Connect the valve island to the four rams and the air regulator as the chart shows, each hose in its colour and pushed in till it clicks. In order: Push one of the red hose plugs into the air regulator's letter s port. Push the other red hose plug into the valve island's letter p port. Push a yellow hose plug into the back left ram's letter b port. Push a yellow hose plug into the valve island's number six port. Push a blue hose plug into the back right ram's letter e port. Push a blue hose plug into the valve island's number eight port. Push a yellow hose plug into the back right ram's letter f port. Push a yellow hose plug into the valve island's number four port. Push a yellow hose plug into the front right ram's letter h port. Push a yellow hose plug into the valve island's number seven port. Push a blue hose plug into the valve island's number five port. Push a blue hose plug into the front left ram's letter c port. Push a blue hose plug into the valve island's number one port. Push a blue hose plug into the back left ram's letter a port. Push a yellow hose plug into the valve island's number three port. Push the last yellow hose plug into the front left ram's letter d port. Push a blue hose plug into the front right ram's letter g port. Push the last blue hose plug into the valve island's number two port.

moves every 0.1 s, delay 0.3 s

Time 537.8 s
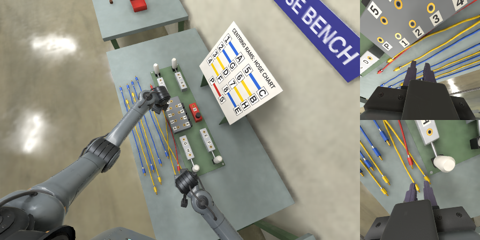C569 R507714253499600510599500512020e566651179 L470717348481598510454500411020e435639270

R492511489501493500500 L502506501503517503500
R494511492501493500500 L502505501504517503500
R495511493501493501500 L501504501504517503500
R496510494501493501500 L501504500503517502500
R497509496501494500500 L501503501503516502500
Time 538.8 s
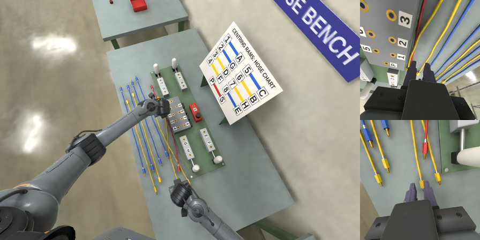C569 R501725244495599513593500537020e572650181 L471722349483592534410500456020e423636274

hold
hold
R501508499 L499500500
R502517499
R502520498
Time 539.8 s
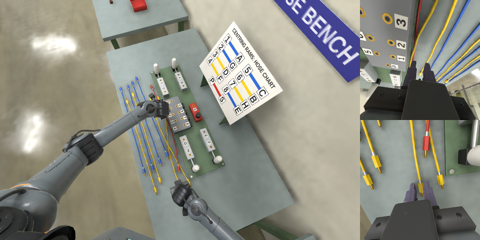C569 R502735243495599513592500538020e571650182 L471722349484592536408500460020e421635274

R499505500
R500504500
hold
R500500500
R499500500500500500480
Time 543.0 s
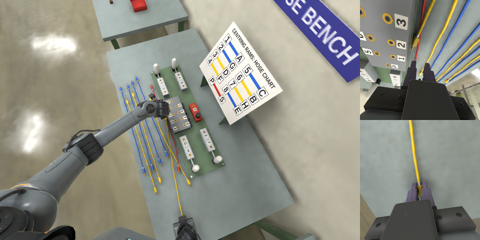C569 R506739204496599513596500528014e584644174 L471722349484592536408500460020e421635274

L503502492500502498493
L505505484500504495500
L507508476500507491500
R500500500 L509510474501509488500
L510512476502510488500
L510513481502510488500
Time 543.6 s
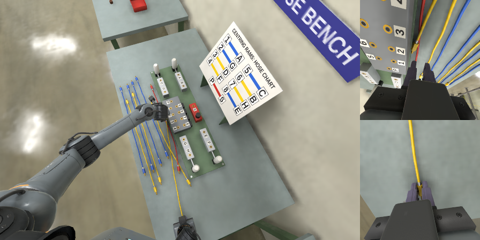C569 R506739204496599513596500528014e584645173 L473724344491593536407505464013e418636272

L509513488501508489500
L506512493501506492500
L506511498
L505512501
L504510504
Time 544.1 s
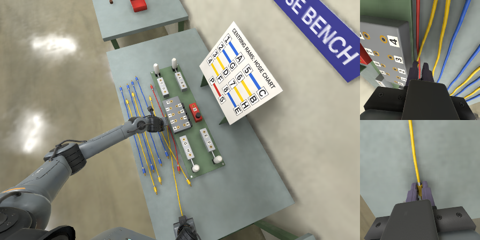C569 R506739204496599513596500528014e584644173 L478731334516591538405526480013e407636266

L502508504
L501507503500501500500
L501506501
L500503501
hold
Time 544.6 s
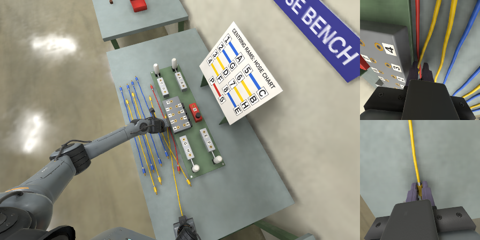C569 R506739204496599513596500528014e584645173 L480736335519590538406527482013e410638266

L500500501500500500487
hold
hold
L500500500
hold
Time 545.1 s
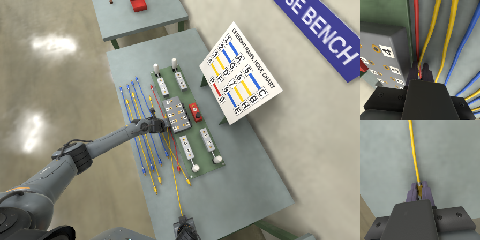C569 R506739204496599513596500528014e584644173 L480737335519590538405528482013e412638266

hold
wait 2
R500500500500500500515 L499498500
R500499500500500500506 L499495500
R499493503 L500493500
R500486507 L500491500
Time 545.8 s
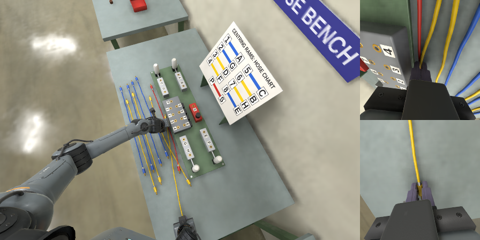C569 R506739204496599513596500528014e584645173 L480737335519590538406528482005e412638266

R499482517500501500500 L499490499
R498481527 L498489499500499500500e493500496
R496483536500501500500 L496490499500499502500
R497487541500502500500 L495491498499498504500
R497490544500502500500 L493493498498497508500
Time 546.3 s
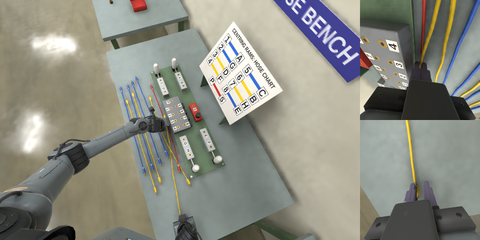C569 R506734207496599513596500527020e586644175 L480733335519590538406528482005e409637266

R497492544500502500500 L492497498497496510500
R496494544500502500500 L493503498497495511500
R496496545500502500500 L493508497497495510500
R496497545500502500500 L495511497498496508500
R495498545501502500500 L496511499499497507500
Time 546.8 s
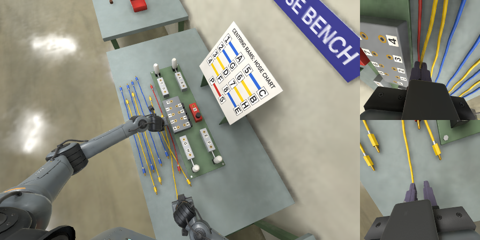C569 R504727229497599513597500524020e579647176 L476729334508593536404517477005e409637266

R495499545501502500500 L498510499499498505500
R495500545500502500500 L499509499499499503500
R495501540500502500500 L498508499500499502500
R494502532500502500500 L499507500
R496502524500502500500 L501505500500500500500
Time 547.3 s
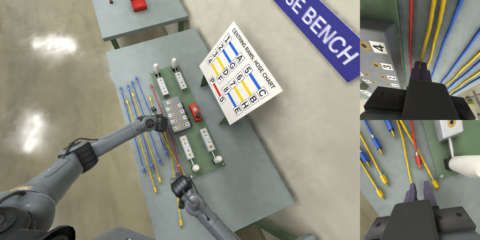C569 R502725254497599514598500520020e564651183 L474734333492594533405502470005e417638268

R496502517 L501504500
R498501508501501500500
R499500502
hold
hold
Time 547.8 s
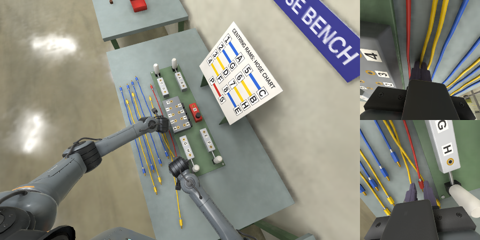C569 R499726271498599513599500517020e554652193 L473738333490594533405500470005e419639268

R500505497499499497500 L499500500500500500514
R500509494498498493500 L499500500500500500507
R500510494498497492500
R500509495498497493500 L500499500
R500508495498498494500 L501494500
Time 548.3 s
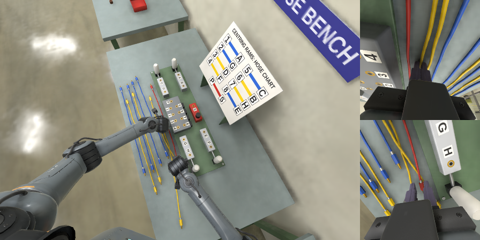C569 R499727271499599513599498517020e554652194 L473738332490594533405500470005e419639268

R500507496498499494500 L500486502
R500505496499499495500 L499478508500499500500
R500505498499499496500 L498474514501497501508
R502508499 L498477521502495501500
R502510500 L498482526502495501500
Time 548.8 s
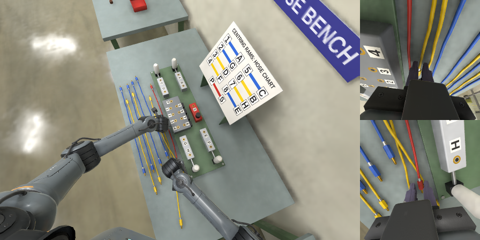C569 R499732268512599510597486521020e554651201 L473735333490594533405500470012e418638268

R502510500 L498488526502496501500
R501508501 L498493523502496501500
R500505501 L498497517
R500503501 L499498512501498500500
R501502500 L499499506
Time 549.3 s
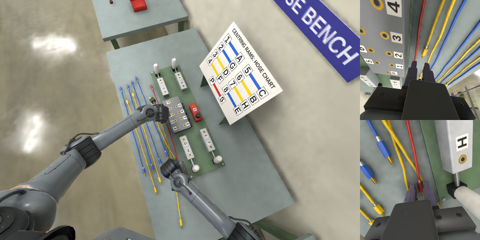C569 R500737267516598509596483522020e552651203 L472724344486593535407500463020e419636272

L500500502
hold
R500500500500500500480
hold
hold
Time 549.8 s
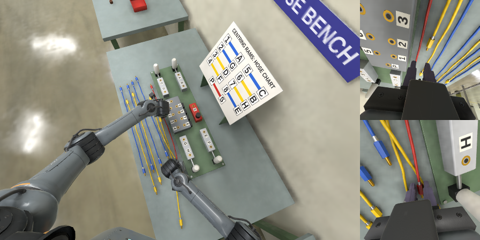C569 R500738268516598509596483522020e552651204 L472723350485592536409500460020e422635275

hold
hold
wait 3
R500496497499500501500
R502491493499500502500
R506491484499500503500
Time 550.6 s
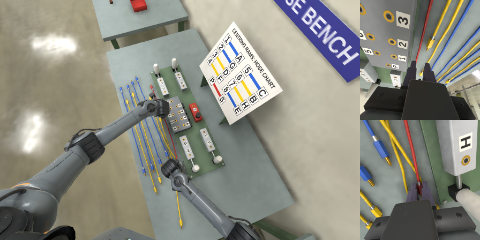C569 R500738268516598509596483522013e552651204 L472723350485592536409500460020e422635275

R509493476498500503500
R511496468498500503500
R512498464498500503500
R514500461498500503500
R514501461498500503500 L500500500501500501500
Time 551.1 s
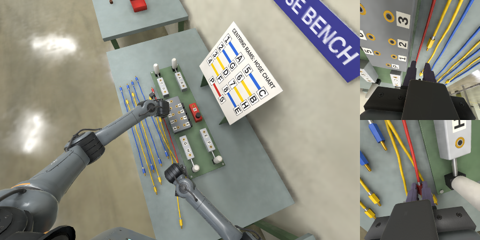C569 R503734259511599506597488523013e556652196 L472723350485592536409500460020e422635275

R513502461498500503500 L500500500502500501500
R513503462498500503500 L500500500502500500500
R511504467499500503500 L499500500503500500500
R509505473499500502500 L500500500503500501500
R507507480498500502500e507495486 L500500500503500501500
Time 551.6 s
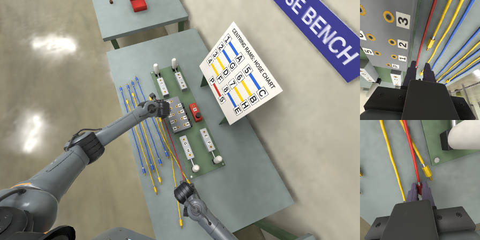C569 R510735238505600503597494523013e568650178 L472723350484591537409500460020e422634275

R505507487498500502500 L500499500504500500500
R503507493499500502500 L500499500505500500500
R500506497500500502515 L500500500504500501500
R500504499500500501507 L500500500
L499500500501500500500
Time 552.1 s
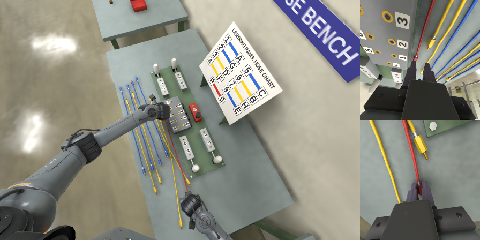C569 R514738226501600500597499523013e573647168 L472723350483589543409502460020e420634275

hold
hold
hold
R500498501 L501500501501500500500
R500493501499500499500 L500500500504499501500
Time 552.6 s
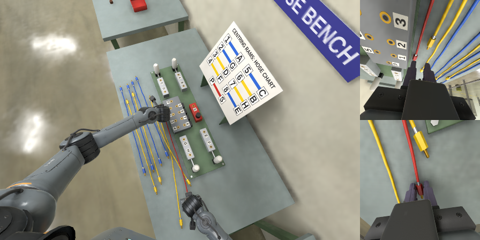C569 R514739226500600500597500523020e572647167 L471723350483587546408503460020e418634275

R500488501497500499500 L500499500507499501500
R499484502491500498500 L500499500507500501500
R498482504486500497500 L500499500505500501500
R498482507484500496500 L499499500504500501500
R499483507483500496500 L499500500504500500500
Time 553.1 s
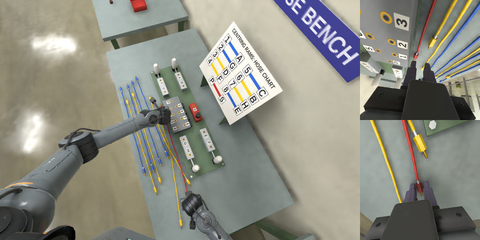C569 R515736226501600496597500523020e572647166 L472723350482583552409505459020e418633275

R498485507485500496500 L500500500503500500500
R497488508487500497500 L500500500502500501500
R499492507490500497500
R499495505493500498500 L501500500501500500500
hold
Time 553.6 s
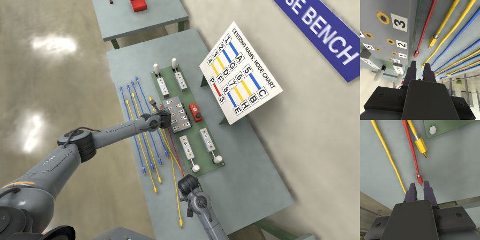C569 R513727230507595468597500523020e553650170 L471722350481579557409507460020e417632276

hold
hold
hold
R501507495495500499500 L497507509504503498500
R501514490492499498500 L494515518509505496500
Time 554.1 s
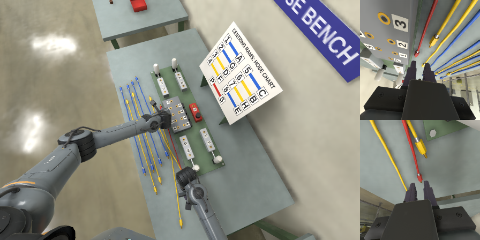C569 R513725231509591460597500523020e547651175 L472722350480579558409507460020e417632276

R500511493494499498500 L491516523511505495500
L494515521510506495500
L497515517507504495500
R500502498499500500500 L500515512504501494500
R501509494496500499500 L502514507
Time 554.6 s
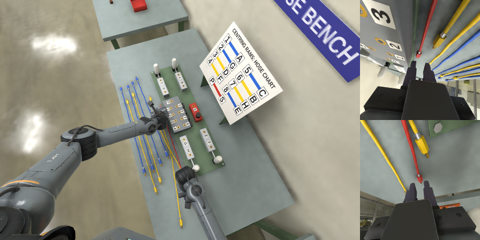C569 R513729229512588453597500524020e545651178 L469728357489572569407517467020e418631278

R502515490492499498500 L501511503
R501514492492499498500 L499506501
R500511496494500499500 L496502499499500502500
R500508498 L495501499498500506500
R500506500 L496501499497500509500
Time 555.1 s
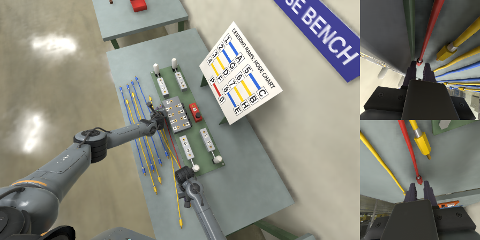C569 R514733226514583446597500525020e544652180 L469735362495569572408524470020e427634277

R501505500 L500503499497500511500
R500503500 L501503500497500511500
hold
R500501500 L500500500499500502500
L499500500
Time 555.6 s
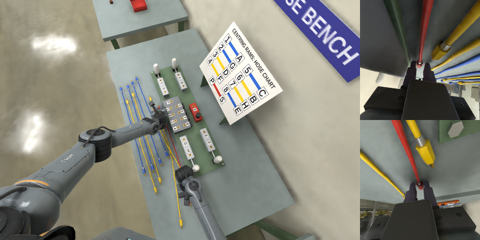C569 R514737225514581443597500524020e542652184 L468737362485570570405509470020e431633278

R500500500500500500480 L500500500500500500480
hold
L500500500
hold
hold
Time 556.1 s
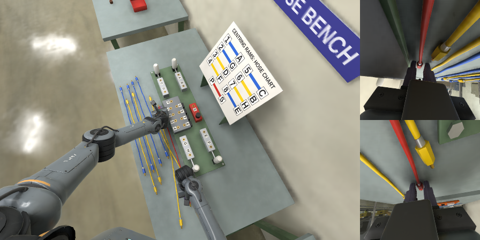C569 R514737225514581443597500524020e542652184 L468737362482570569405505470020e434633278

hold
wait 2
R500496500503500501500 L500495499497500496500
R501491501507500502500 L500488498494500492500
R501487502511500502500 L497481498492501488500
R502483503512500503500 L497477498492500485500
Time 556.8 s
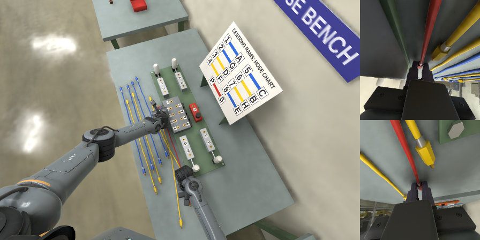C569 R514737225514581443597500524014e542652184 L468737362482571569405505470013e434633278

R503479505512501503500 L496474499492498484500
R504478507512502503500 L495473500492497484500
R504476511513503503500 L493471502493495484500
R503473515513503503500 L491470503493494484500
R503471520514503503500 L491468506492493485500
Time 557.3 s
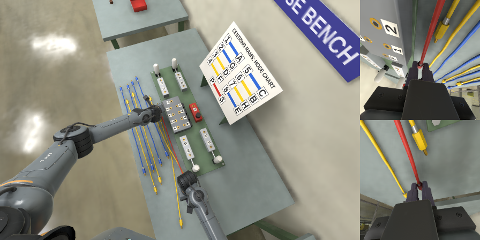C569 R515729227510591460597500524014e549651172 L467726360499581558408523467013e413629279

R504469524514504503500 L490467508491492485500
R505466530515504502500 L490465510491492486500
R505465535516505502500 L488464512491492487500
R504465539516504502500 L490464514490492488500
R504467540516504502500 L491467515489493490500
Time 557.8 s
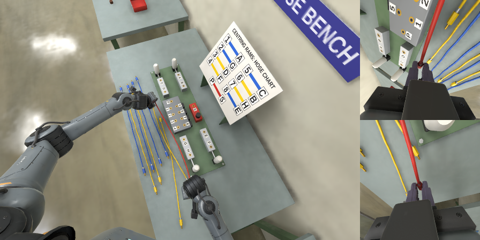C569 R517714236502599484598501518014e557649165 L462709363517586548423542452013e399624277

R504468542515504502500 L492470515489493491500
R504470543515504502500 L493472515489493492500
R503472545515504502500 L494474515488493493500
R504473546515504501500 L496475514487493492500
R505475547515504501500 L497477512487493492500
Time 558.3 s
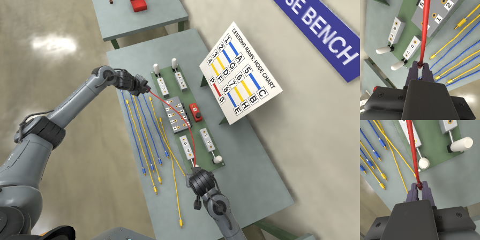C569 R519695257499599514600500510014e566650172 L457690370530589535441546434013e397617283

R504477548515504501500 L499479509487492492500
R504480548515504500500 L501482504487491491500
R504481549515504500500 L503484501487491491500
R504483550515503500500 L507486496488492490500
R502486550515503500500 L510488492489491490500
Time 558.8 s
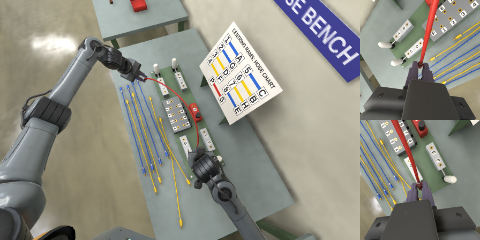C569 R521680283499591541600501502014e575649189 L454677377540590519458536417013e406607294

R500488549514503500500 L512492488489491489500
R499489549514504500500 L514493486490490488500
R497491549513504500500 L516494485491490488500e487514489
R496493548513503499500 L517496485492489488500e483516485
R494494546511503499500 L519497486493488489500e483519482
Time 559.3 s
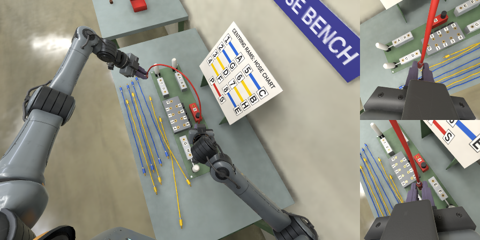C569 R523672310503576565600500495014e588640214 L459670374555583507480522405013e411603298

R495495544509504499500 L520498488493486491500e484520481
R496497537505504499500 L517499493494487494500e490517484
R499498530502503500500 L513499499496489497500
R500499523500502500500 L511500502497492499500
R500501517 L509501503498495500500
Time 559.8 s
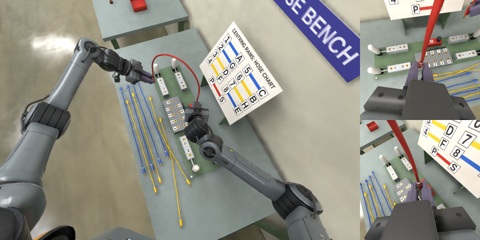C569 R521668337509560579599501488014e585630236 L469667366569572510505508401013e403612290

R500500509500501500500 L505501502499498500500
hold
R500500500
hold
hold
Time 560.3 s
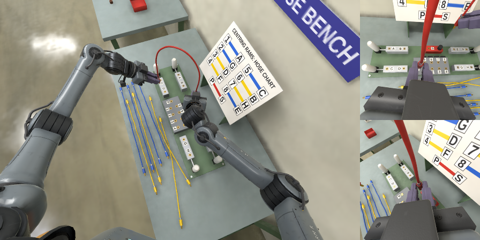C569 R521667348513559580599500484014e577629241 L474667367569571515519503402013e403616287

hold
hold
hold
R500503500 L500503500
R500508500e502506501 L500508500e500508500
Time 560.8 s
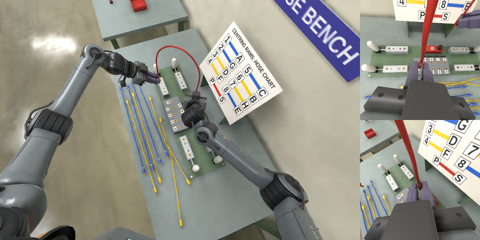C569 R521667348513559580599500484014e577629241 L474667367569571515519503402013e404616287

R500515500e502514501 L500514500e500515500
R500520499e501519500 L500520500e500520500
R500524500e500521499 L500524500e501521500
R500525500e499521499 L501525500e501522500
R500522500e500521500 L501522500e500521500
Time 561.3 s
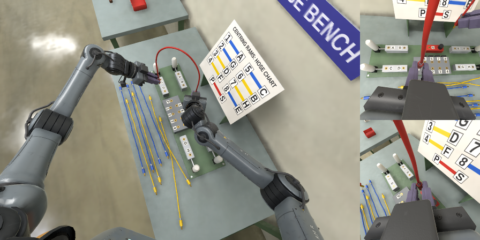C569 R521668348513559580599500484014e577629241 L474668367569571515519503402013e404616287

R500521500e500521500 L500521500e500521500
R500520500e501521500 L499520500e500521500
R500521500e500521500 L500521500e500521500
R500521500e500521500 L500521500e500521500
R500520500e500521500 L500520500e500520500
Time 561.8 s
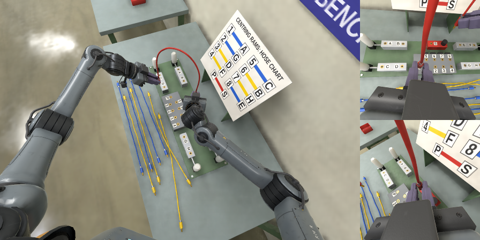C569 R521669348513559580599500484014e577629241 L474669367569571515519503402013e404616287

R500519500e500520500 L500519500e500520500
R500520500e500520500 L500520500e500520500
R500520500e500520500 L500520500e500520500
R500520500e500520500 L500520500e500520500
R500519500e501520500 L500519500e500520500
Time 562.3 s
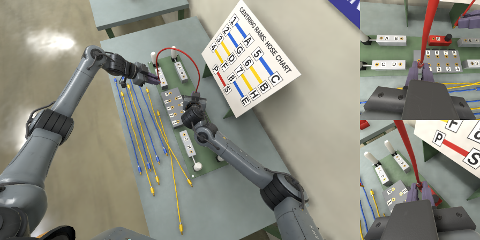C569 R521669348513559580599500484014e577629241 L474669367569571515519503402013e404616287

R500517500e501520500 L500517500e499519500
R500512500e502518500 L500512500e498518501
R500507500 L500506500e499510501
hold
hold
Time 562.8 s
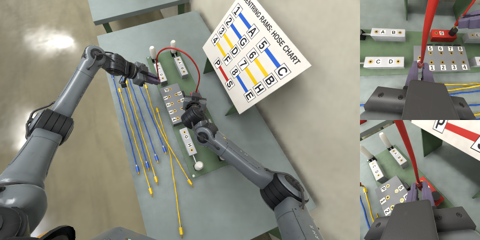C569 R521669348513559580599500484014e577629241 L474669367569571515519503402013e404616287

hold
hold
R500501501 L502501500
R501504507 L511505502
R502508513 L521509504
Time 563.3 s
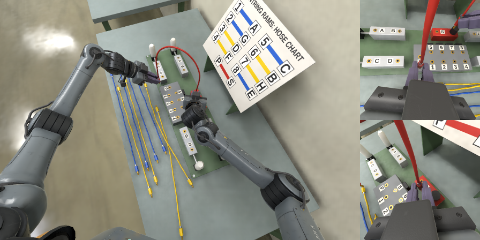C569 R521667348513559580599500484014e578629241 L474667367569571515519503402013e404616287

R503511519 L525511505
R504512523 L523512505
R503509521 L516510504
R503506516 L508507502
R501503508500500501500 L503504500
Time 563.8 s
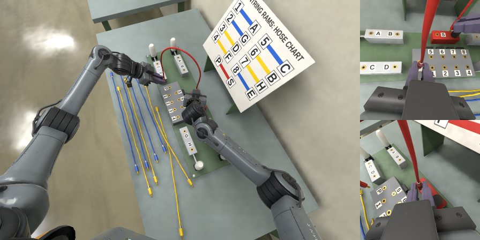C569 R522671354513559580599500484014e574629243 L482671368569571515518503402013e409616289

R500501502
hold
hold
hold
hold
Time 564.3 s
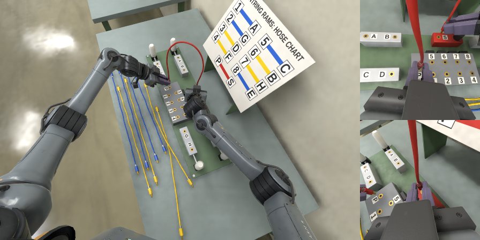C569 R523674361512559580599501484014e569628245 L487674369569571515519503402013e414617290

hold
hold
hold
hold
R500505500 L501505499
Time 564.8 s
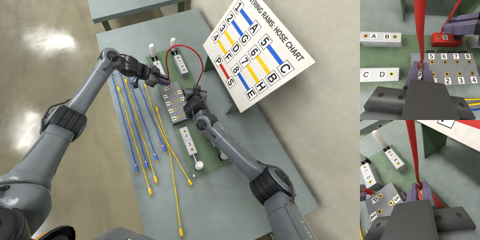C569 R523674361512559580599501484014e569628245 L486674369569571515519503402013e413617290

R500510500 L501510499
R500512500 L501512499
R500510500 L500510500
R500507500 L500506500
R500505500 L500504500
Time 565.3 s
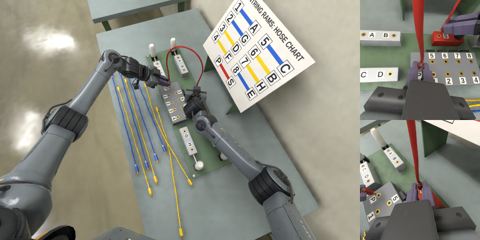C569 R523676361512559580599501484014e569629245 L487677369569571515519503402013e414617290

R500505500 L500505500
R500505499 L500505500
L500503500
hold
R500501500
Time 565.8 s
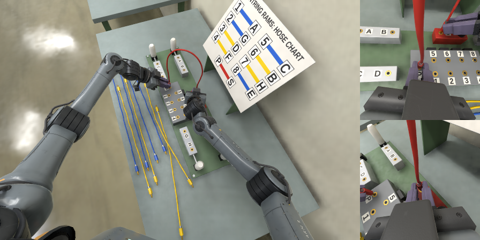C569 R523680361513559580599501484014e567629245 L487680369569571515519503402013e415617290

hold
R500501500 L500501500
R500504499 L499505500
R500508499 L499508500
R500510498 L498510500
R500510498 L498509500
R500510498 L498511499
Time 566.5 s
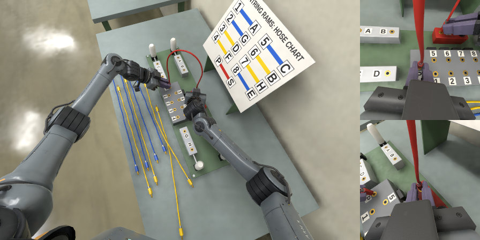C569 R523681361512558580599501484014e567629245 L487681369569570515518503402013e416618290

R500511497 L498512499
hold
hold
R500504499 L499505499
R500501500 L500502499
